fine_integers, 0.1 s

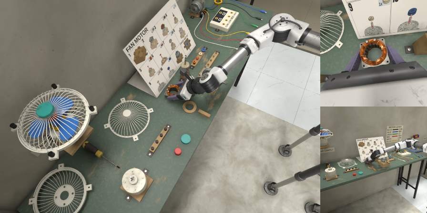R 901 256 32, 72 9 -69, 13 -99 -1, 73. Base. Camera 595 762 913, 31 -39 -87, -84 -53 -6
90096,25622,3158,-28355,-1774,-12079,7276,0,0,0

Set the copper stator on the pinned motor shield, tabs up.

90048,25534,4158,-28353,-1767,-12075,6275,2,-2,-1
